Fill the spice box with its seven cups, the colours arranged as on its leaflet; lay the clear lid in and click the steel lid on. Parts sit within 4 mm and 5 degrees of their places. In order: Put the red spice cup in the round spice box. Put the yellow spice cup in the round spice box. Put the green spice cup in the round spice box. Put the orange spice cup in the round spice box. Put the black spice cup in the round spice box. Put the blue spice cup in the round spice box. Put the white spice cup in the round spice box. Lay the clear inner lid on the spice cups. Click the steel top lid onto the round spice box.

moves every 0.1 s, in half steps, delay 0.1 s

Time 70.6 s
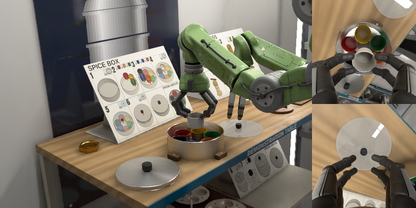C519 R567623590486599503480500402036t518474647i518526647m482526647r482474647e641583555 L527610551500600500593500464042t519529631i518472631m482473631r482528631e575575497

hold
R501502499 L501502499
R500516500 L500524497
R496532502 L498546496500500503500e507526493
R496538502 L500554497
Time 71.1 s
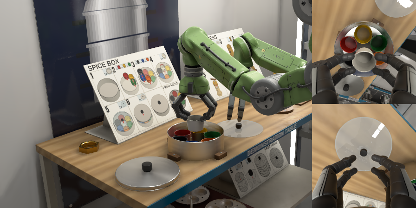C519 R566626590486599503480500402036t518474647i518526647m482526647r482474647e641584555 L527615551499600500593500464042t519529631i518472631m482473631r482528631e575578496

R500534500t500503500i500497500m500497500r500503500 L501552499
R501522499t500509500i500492500m500491500r500509500 L501542499
R501512499t500512500i500488500m500487500r500512500 L503534500
R503504497t500506500i500494500m500495500r500505500 L503524500
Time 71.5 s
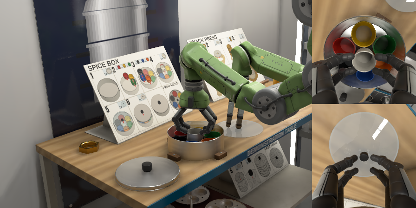C519 R566632591486599503480500402021t518482647i518519647m482518647r482481647e641586555 L526625551499600500593501464042t519529631i518472631m482473631r482528631e576583495

Rt500507497i500490496m500490496r500510496 L503516497
Rt500514493i500479490m500480490r500520490 L501508499
Rt500522489i500470484m500472484r500528484 L501502499t500496499i500505499m500505499r500495499
Ri500469484r500522488 Lt500499500i500502500m500502500r500498500
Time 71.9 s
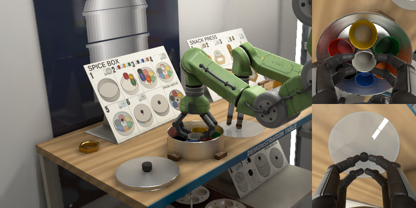C519 R566632590486599503480500402015t518485646i518516646m482505642r482494641e642587554 L526628551499600500593501464042t519529631i518472631m482473631r482528631e576585495

Rt500522489i500468484m500480489r500520489 Lt500501500i500499500m500499500r500501500
Rt500522489 Lt500502500m500498500r500502500
Lt500503500i500497500m500497500r500503500
Lt500503501i500496500m500495500r500504500
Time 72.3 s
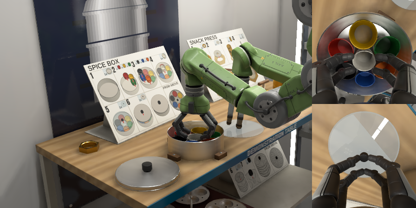C519 R566632590486599503480500402015t518485646i518516646m482505642r482495641e642587554 L527628551499600500593501464044t519531631i518471631m482472631r482529631e577585495

hold
Lt500501500
Rt500521490i500470485m500481490r500519490 Lt500501500
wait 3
Ri500471485m500482490r500518490 L501486499r500501501
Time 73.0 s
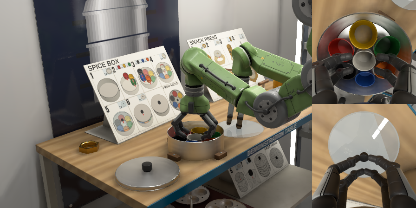C519 R566632590486599503480500402015t518485646i518516646m482505642r482495642e642587554 L526628551499600500593501464050t519533631i518468631m482467631r482532631e576585495

R501496501 L501468499t500497500i500502500m500503500r500498500
R503484500t500520491i500471486r500517491 L503442500i500504499m500504499r500496499
R498468496 L498428496500504500500t500498499i500502499m500502499r500498499
R485446484e492494503 L481442477499522501500t500498498i500504498m500503498r500497498e491452498
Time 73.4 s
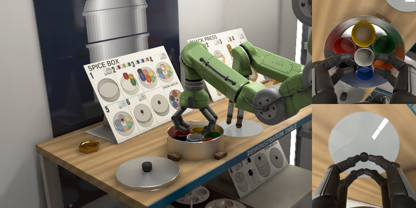C519 R566631591486599503480500402015t518485646i518516646m482505642r482495642e641586555 L526621551499600500593501464046t519531631i518469631m482469631r482531631e576582496

R468428470 L459466456497540503500t500495498i500507498m500507498r500493498
R451416455i500472486m500483491 L445486444499552504500t500499500i500501500m500501500r500499500
R440416444 L438496440500558506500t500501501i500497501m500497501r500502501
R425446431e439450490 L437498439499560507500e493500490
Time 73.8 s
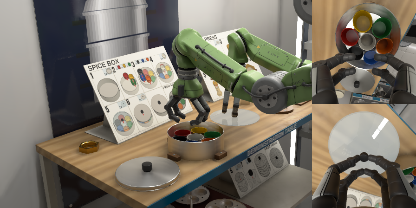C519 R558614583486599503480500402015t518485646i518516646m482505642r482495642e631579555 L517613542496600501577503436038t519528630i518474629m482474629r482527630e574574492

R415480421 L439500439497560506500
R410496415t500519491i500473487m500484491r500516491 L439506439496560507500
R409498416e460492488 L439514439496560507500e487490482
R413498420e430474476 L439516439496560507500
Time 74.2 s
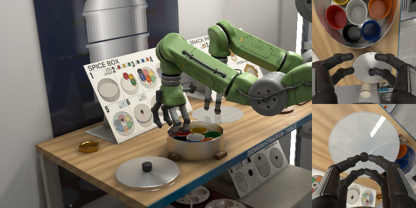C519 R538610566487599503480500402015t518485646i518516646m482505642r482495642e617572550 L502614528493600502540505409044t519530631i518470630m482470630r482529630e570573488

R423500430r500516492e435466476 L441518440495558509500
R447508448 L445516444495554509500
R470518470 L451516450495550509500
R491516489 L463516460496540507500
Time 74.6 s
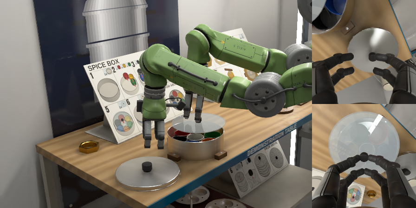C519 R523612553487599503480501402015t518485646i518516646m482505642r482495642e606567546 L489618515489599503499503400044t519530631i518470630m482470630r482529630e566573485

R501508499 L476518473496528504500
L488510486497514503500
L497504494500504503500
hold
